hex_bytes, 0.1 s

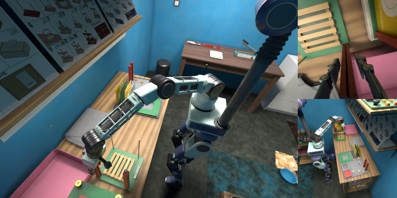R -219 804 328, -15 99 5, -32 0 -95, 43. Base. Camera 928, 5 68 73, 100 -7 0

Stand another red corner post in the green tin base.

8347FE7AA800800800B0E800800800
